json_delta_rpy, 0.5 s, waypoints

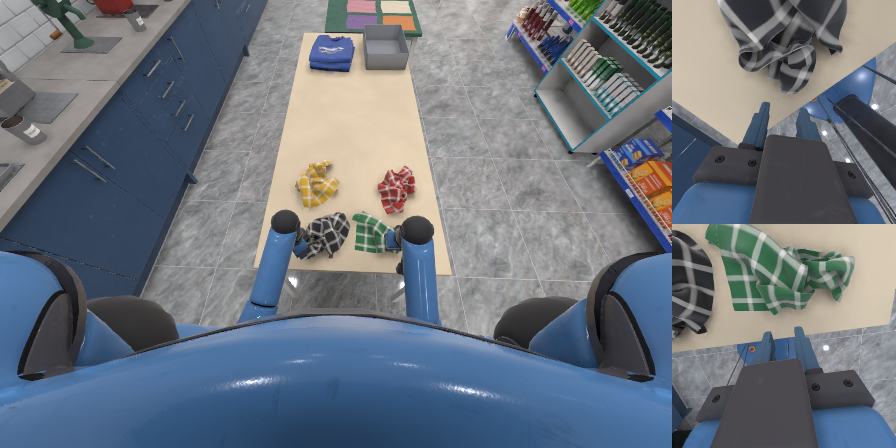R 383 -195 142, 21 0 -98, 0 -100 0, 30. L 391 134 85, 3 -2 -100, -80 -61 -1, 40. Base. Head 0 62. Camera 94 0 850, 47 0 -88, 0 -100 0

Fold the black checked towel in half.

{"right": {"position": {"x": 0.1, "y": -0.1, "z": -0.1}}, "left": {"position": {"x": 1.6, "y": -13.1, "z": -10.9}, "rotation": {"roll": 0.8, "pitch": 1.3, "yaw": -9.5}}, "base": {"forward": 0.0, "left": 0.1, "turn_left": 0.0}}
